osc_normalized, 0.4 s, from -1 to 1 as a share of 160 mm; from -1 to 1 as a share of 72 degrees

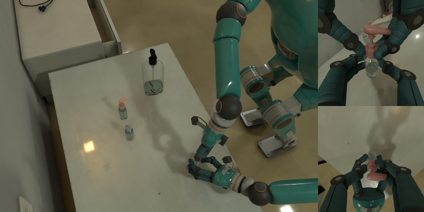R 601 229 546, 30 7 -95, -78 -55 -29, 11, tips 0 -14 144, 12 16 146, -12 11 146. L 616 228 505, 53 -80 -26, -82 -42 -38, 22, tips 0 22 144, 12 -17 146, -12 -18 146. Camera 886 600 1455, -20 -55 -81, -94 35 0

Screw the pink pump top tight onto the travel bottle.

[0.000, 0.000, 0.000, 0.000, 0.000, 0.000, 1.00, 0.000, 0.007, -0.006, 0.000, 0.002, 0.009, 0.000, -0.010, -0.003, -0.008, 0.014, -0.007, -0.069, -0.009, -0.026, 0.51, 0.000, 0.096, 0.027, 0.000, -0.076, 0.022, 0.000, -0.091, 0.027]
